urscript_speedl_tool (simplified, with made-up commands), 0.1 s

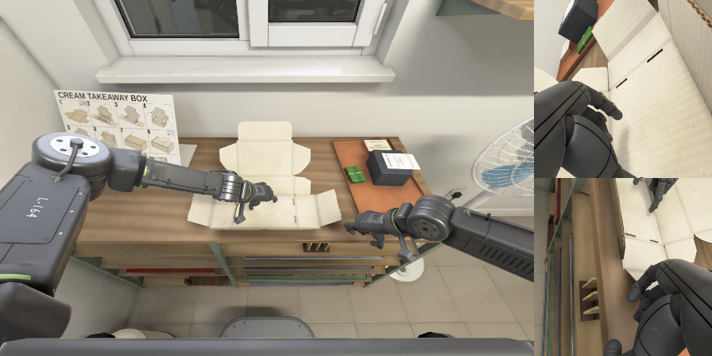R 264 558 223, 13 99 -11, -76 17 63, 27, tips 13 12 90, 13 67 91, 5 37 62, -8 34 55, -18 33 50. L -13 605 365, -4 98 20, -94 3 -33, 48, tips 13 2 104, 13 -81 105, 5 -36 62, -8 -34 56, -18 -33 50. Base. Head 0 52. Camera 1404, 0 78 62, 100 0 0

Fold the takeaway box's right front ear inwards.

right: speedl(in_tool([0.000, 0.000, 0.000, 0.00, 0.00, 0.00]), a=5)
right: rq_move(170)
right: set_thumb([0.000, 0.000, 0.000])
right: set_index([0.000, 0.000, 0.000])
right: set_middle([0.000, 0.000, 0.000])
right: set_ring([0.000, 0.000, 0.000])
right: set_little([0.000, 0.000, 0.000])
left: speedl(in_tool([0.003, 0.011, -0.003, -0.12, 0.29, -0.61]), a=5)
left: rq_move(105)
left: set_thumb([0.000, 0.000, 0.000])
left: set_index([0.000, 0.000, 0.000])
left: set_middle([0.000, 0.000, 0.000])
left: set_ring([0.000, 0.000, 0.000])
left: set_little([0.000, 0.000, 0.000])
set_base([0.000, 0.000, 0.00])
set_head([0.00, 0.00])
